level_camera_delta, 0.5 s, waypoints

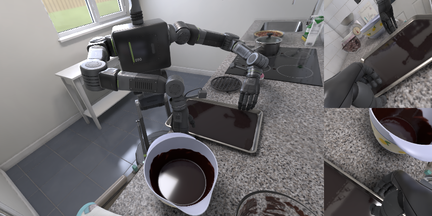R 65 510 487, 41 85 34, -35 49 -80, 28, tips 15 25 124, 21 68 125, 4 68 125, -12 69 122, -27 71 109. L 328 518 630, -11 98 -18, 50 21 84, 28, tips 15 -26 125, 21 -68 125, 4 -68 125, -12 -69 122, -27 -71 109. Camera 543, -8 61 79, 99 13 0

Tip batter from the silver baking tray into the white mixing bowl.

R499511504500500500486t500507500i500497499m500491501r500491500l500491500 L498509500500500500482t500490500i500509500m500509500r500509500l500509500
